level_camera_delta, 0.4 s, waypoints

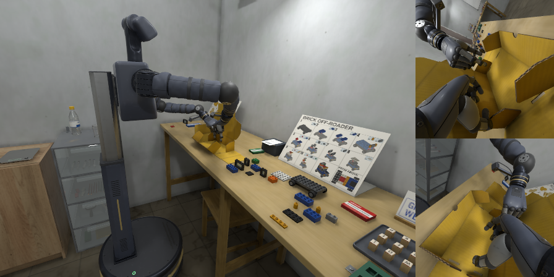R 77 390 1186, 3 100 -3, -45 4 89, 44, tips 15 6 124, 16 87 126, 6 44 74, -10 40 66, -21 39 59. L 69 411 1327, 47 88 7, -42 16 89, 21, tips 14 -22 105, 17 -73 108, 6 -44 74, -10 -40 66, -22 -39 60. Base. Camera 477, 1 32 95, 100 -3 0

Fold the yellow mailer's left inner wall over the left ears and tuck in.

R485465421492500498505t500497500i500504499m500500500r500500500l500500500 L501515500498500501503t511503503i500501500m500500501r500500500l500500499 B500500500
